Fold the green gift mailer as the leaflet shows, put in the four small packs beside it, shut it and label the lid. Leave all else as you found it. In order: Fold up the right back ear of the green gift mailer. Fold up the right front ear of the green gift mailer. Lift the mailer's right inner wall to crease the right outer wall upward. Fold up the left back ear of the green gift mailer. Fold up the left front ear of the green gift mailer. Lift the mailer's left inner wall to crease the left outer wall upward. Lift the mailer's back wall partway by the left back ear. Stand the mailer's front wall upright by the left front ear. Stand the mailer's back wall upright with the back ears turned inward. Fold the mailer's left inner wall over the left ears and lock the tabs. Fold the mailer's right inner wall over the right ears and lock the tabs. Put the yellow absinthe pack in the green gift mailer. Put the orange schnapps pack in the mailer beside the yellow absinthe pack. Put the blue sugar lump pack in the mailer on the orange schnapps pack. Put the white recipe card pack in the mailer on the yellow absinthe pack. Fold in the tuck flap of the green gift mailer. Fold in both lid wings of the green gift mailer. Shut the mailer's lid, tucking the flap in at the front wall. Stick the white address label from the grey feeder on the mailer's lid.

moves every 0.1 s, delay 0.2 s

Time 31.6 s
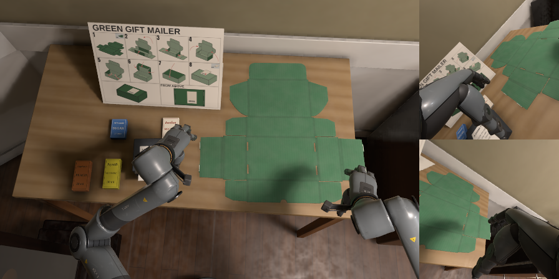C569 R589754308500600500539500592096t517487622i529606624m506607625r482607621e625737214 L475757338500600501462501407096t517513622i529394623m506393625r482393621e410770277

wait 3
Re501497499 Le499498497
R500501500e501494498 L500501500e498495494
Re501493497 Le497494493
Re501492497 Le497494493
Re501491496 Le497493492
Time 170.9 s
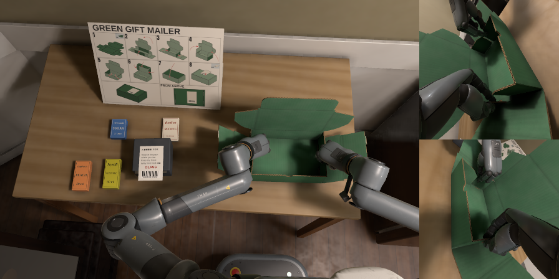C569 R587789341515598516430499571000t516542622i524553623m506545564r486543556e667733260 L528791354482591538406496465000t515465622i523454623m506455563r486458556e441738277

R500504502486500500500 Lt507478492r500499500
R500505503483500500500
R500505503483500500500
R500505502483500500500
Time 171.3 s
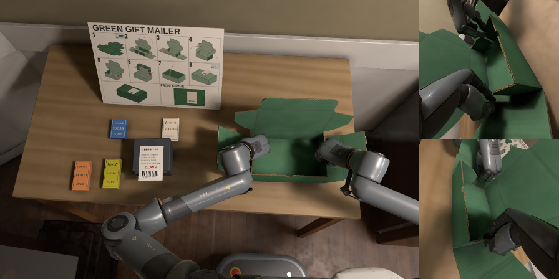C569 R587789341514599504430507571000t516541623i524553623m506545564r486543556e666731264 L528791354482590538406496465000t515465622i523454623m506455563r486457556e441738277

R500506502485500500500
R501507502487500500500
R501508501490500500500
R500508500494500500500
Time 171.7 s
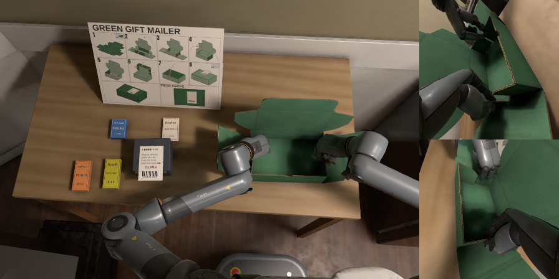C569 R587789342513598483430522568000t517541623i524552623m506545564r486543556e663729272 L528791353482591538406496465000t515465622i523454623m506455563r486457556e441738277

hold
hold
R501508499 Lt508478492
hold
Ri499489495
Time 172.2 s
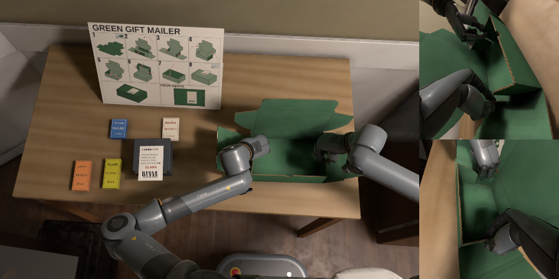C569 R587790342513596477430525566000t516540623i524551623m506545564r486542556e662729275 L528791353482590538406496465000t515465622i523454623m506455563r486457556e441738277

R501509499
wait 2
L499504499t504489497i499511495
L500503499t500501500i500501500
L500502499i500499500
L500500499t500502500i500499500
Rt502517494i499488495 L500497499t501502500i500498500
L501492500t501502500i501495501
L500475500499499500500t501508500i501483500m500501504r500502504
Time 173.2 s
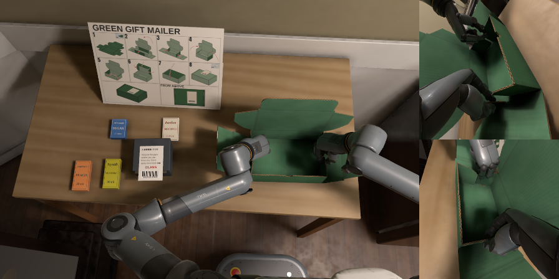C569 R587790342513596477430525566000t517540623i524551623m506545564r486542556e662729275 L528791353481591538406495465000t514468623i524453624m506455563r486457556e441738277

Rt505518493i499490495 L498459500497498498500t501513501i502472500m500502507r500503506
L496454496492496494500t501513501i502475498m500502507r500502507
L493459492487493490500t501507501i501487500m500500507r500501506
L490467490484491487500t501501500i500498501r500500504
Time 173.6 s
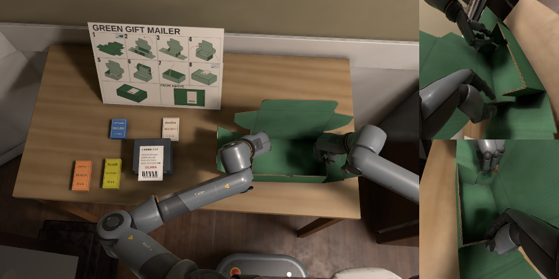C569 R587790342513596477430525566000t514540623i524550622m506545564r486542556e662729275 L527781352482592536407496464011t516475623i525440625m506456567r487459560e439733279

L488474490483490485500t501498500
L481478490483490484500t500498500m500500502r500500501
Rt507517493 L473480490485491484500i500501500r500500501e478468472
Re500498502 L462486490489492484500e477463462
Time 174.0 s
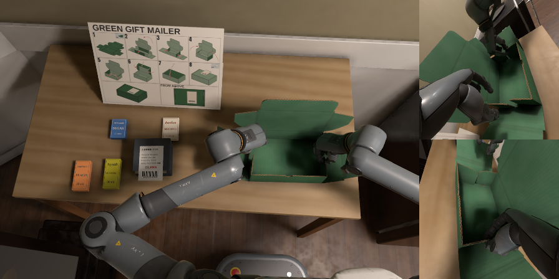C569 R587790342513596477430525566000t514540623i524550622m506545564r486542555e662729275 L524766347497599515412504453023t517481624i526427625m506456574r487460566e432723275

L453491492493493485500
L447496494496494486500
L450498496498495488500
L469499498499497492500
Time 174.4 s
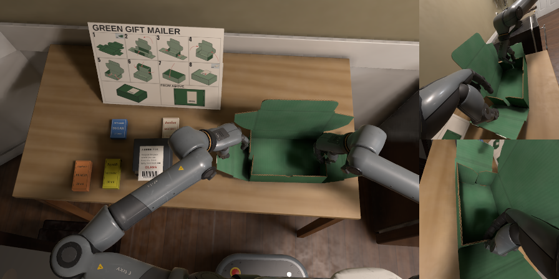C569 R587790342513597477430525566000t514540623i524550622m506545564r486542555e662728275 L509759341519598500420516442021t517480624i526428625m506456575r487460567e423708260

L489500501
L498501502
hold
L498504501499500499500
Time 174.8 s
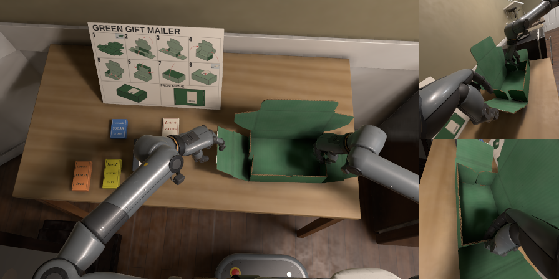C569 R587790342513597477430525566000t514540623i524550622m506545564r486542555e662728275 L496758339531595500425525438021t517480624i526428625m506456575r487460567e421699250

L486516499498498493500
Rt508517493 L474531498497496486500
L470542499497496483500
L477545501498497483500
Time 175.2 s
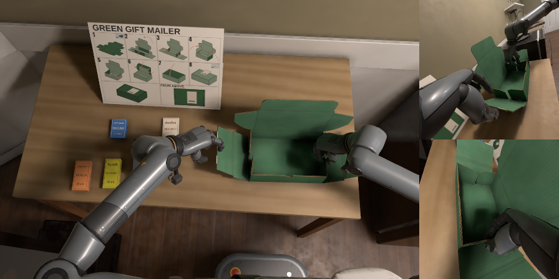C569 R587790342513597477430525566000t514540623i524550622m506545564r486542555e662728275 L494760339535594499427527437021t517480624i526428625m506456575r487460567e421701249

L500538504500500488500e510547499
L522527507503504494500
L532510511506509496500
L533498512508512494500
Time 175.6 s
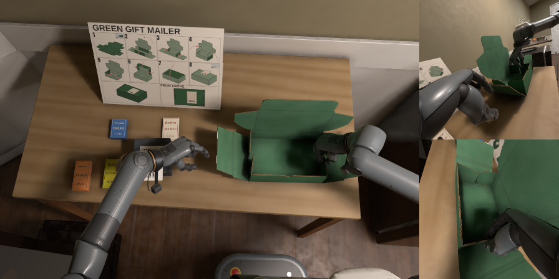C569 R587790342513596477430525566000t515540623i524550622m506545564r486542555e662728275 L486777339556583498437541434021t517480624i526428625m506456575r487460567e423724244

L533490511509511494500
L535488508507509495500
L539487504506508496500e508509517
L541489502505507496500
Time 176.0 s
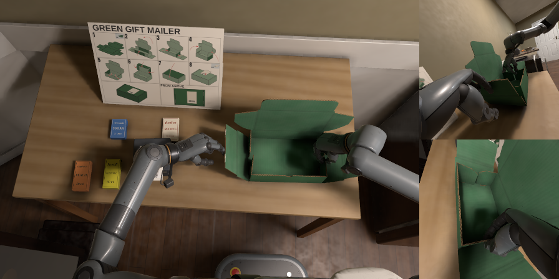C569 R587790342513597477430525566000t515540623i524550622m506545564r486542555e662728275 L500778343562578498432553449021t517480624i526428625m506456575r487460567e429736251

L539494502506507497500
L535501503507507498500
Rt509518493 L529511504508509499500
L522518505509510500500
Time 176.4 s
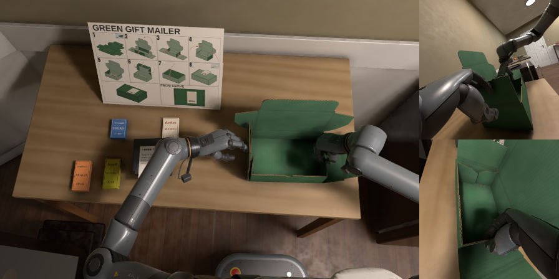C569 R587790342513597477430525566000t515540623i524550622m506545564r486542555e662728275 L517773344566575498430561462021t517480624i526428625m506456575r487460567e434741259

L515519504508508505500
L510516502505506511500i500499500
L507512501503504515500
L505509500502503517500i500502500e493481514
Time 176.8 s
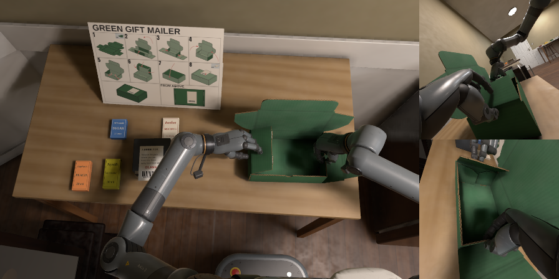C569 R587790342513597477430525566000t515540623i524550622m506545564r486542555e662728275 L527779345565576498425563479022t517480624i526427625m506456575r487460567e440747265

L505507500501502517500e492479514
L504505500501501517500i500503500
L504504500501499518500i500503500
L504504501500498518500i500503500
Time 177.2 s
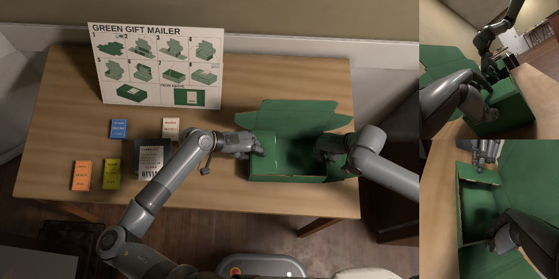C569 R587790342513597477430525566000t515540623i524550622m506545564r486542555e662728275 L529783345546589498412545485023t517480624i526426625m506456575r487460567e439740272

L505505502500496517500i500503500
L504507503500494518500
L503508503500493518500
L503508503500492518500
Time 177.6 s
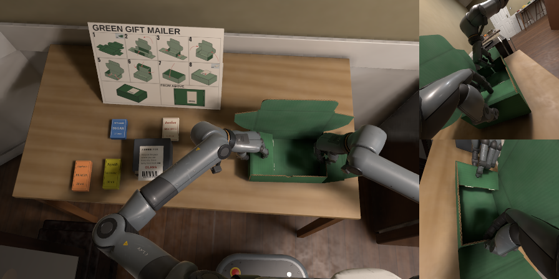C569 R587790342513596477430525566000t515540623i524550622m506545564r486542556e662728275 L529784345522598500404521483021t517480624i526428625m506456575r487460567e438733277

L503508503500494518500i500501499
L503509503500496518500
L503512502501498519500
L502514502501499518500
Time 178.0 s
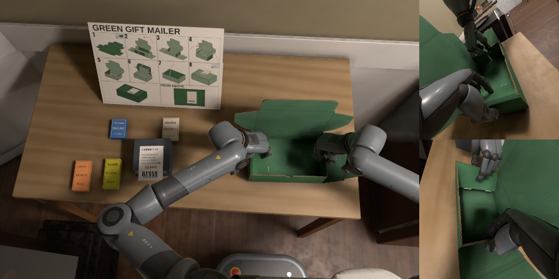C569 R587790342513596477430525566000t515540623i524550622m506545564r486542556e662728275 L530787346496600500404496473021t517480624i526429625m506456575r487460567e441731283

L502514501501500515500
L501513501501500511500
Rt510519493 L500510501500500506500i500500501
Lt501497500i500499501
